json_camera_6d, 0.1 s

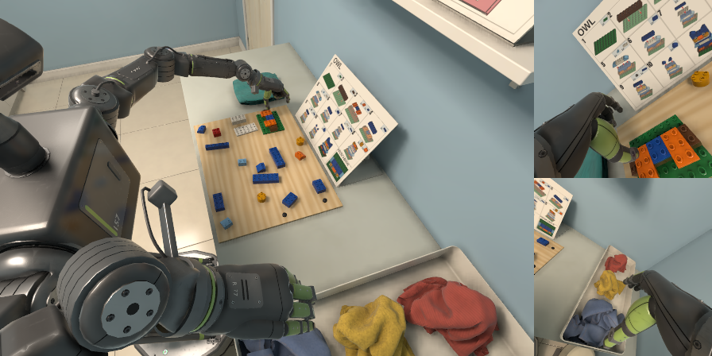R -9 173 377, 3 60 80, 99 -15 7, 96, tips 15 -12 123, 21 106 124, 4 106 125, -13 107 122, -28 104 102. L 47 -320 1161, 20 55 81, -94 33 1, 50, tips 15 -2 124, 15 -92 125, 6 -43 74, -10 -40 66, -21 -40 59. Base. Camera 820, -3 -60 -80
{"right": {"position": [-0.009, 0.173, 0.377], "rotation": [-0.162, -0.790, 0.592, 0.986, -0.147, 0.074], "gripper": 0.096, "thumb": [0.015, -0.012, 0.123], "index": [0.021, 0.106, 0.124], "middle": [0.004, 0.106, 0.125], "ring": [-0.013, 0.107, 0.122], "little": [-0.028, 0.104, 0.102]}, "left": {"position": [0.047, -0.320, 1.161], "rotation": [0.262, 0.767, -0.585, -0.945, 0.327, 0.006], "gripper": 0.050, "thumb": [0.015, -0.002, 0.124], "index": [0.015, -0.092, 0.125], "middle": [0.006, -0.043, 0.074], "ring": [-0.010, -0.040, 0.066], "little": [-0.021, -0.040, 0.059]}, "base": [0.000, 0.000, 0.000]}

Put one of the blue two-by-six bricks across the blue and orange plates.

{"right": {"position": [-0.009, 0.173, 0.378], "rotation": [-0.163, -0.790, 0.592, 0.986, -0.147, 0.074], "gripper": 0.096, "thumb": [0.015, -0.012, 0.123], "index": [0.021, 0.106, 0.124], "middle": [0.004, 0.106, 0.125], "ring": [-0.013, 0.107, 0.122], "little": [-0.028, 0.104, 0.102]}, "left": {"position": [0.047, -0.326, 1.151], "rotation": [0.262, 0.767, -0.585, -0.945, 0.327, 0.007], "gripper": 0.050, "thumb": [0.015, -0.003, 0.125], "index": [0.015, -0.092, 0.125], "middle": [0.006, -0.044, 0.074], "ring": [-0.010, -0.040, 0.066], "little": [-0.021, -0.040, 0.059]}, "base": [0.000, 0.000, 0.000]}
